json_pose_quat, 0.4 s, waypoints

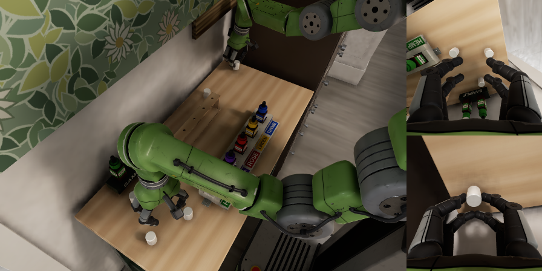R 618 -401 41, 12 -1 -99, 17 99 1, 20, tips 18 -18 146, 18 18 146, -18 6 141, -18 -5 141. L 427 327 139, -1 0 -100, 38 92 0, 42, tips 19 29 147, 18 -29 147, -18 -28 146, -18 29 146. Base. Camera 208 511 763, 32 -53 -78, -84 -54 2
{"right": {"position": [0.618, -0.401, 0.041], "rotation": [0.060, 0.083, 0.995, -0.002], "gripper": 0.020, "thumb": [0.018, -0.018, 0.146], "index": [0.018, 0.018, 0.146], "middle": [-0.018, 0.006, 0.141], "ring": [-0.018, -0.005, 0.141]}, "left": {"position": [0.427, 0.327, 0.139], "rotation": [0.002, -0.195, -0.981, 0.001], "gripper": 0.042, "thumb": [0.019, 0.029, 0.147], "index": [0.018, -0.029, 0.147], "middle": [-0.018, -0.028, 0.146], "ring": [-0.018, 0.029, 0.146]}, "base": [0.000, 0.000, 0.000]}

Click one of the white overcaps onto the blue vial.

{"right": {"position": [0.563, -0.345, 0.097], "gripper": 0.006, "thumb": [0.018, -0.008, 0.142], "index": [0.018, 0.003, 0.140], "middle": [-0.018, 0.004, 0.141], "ring": [-0.018, -0.003, 0.141]}, "left": {"position": [0.426, 0.327, 0.140], "thumb": [0.018, 0.029, 0.147], "middle": [-0.018, -0.029, 0.146], "ring": [-0.018, 0.028, 0.147]}}
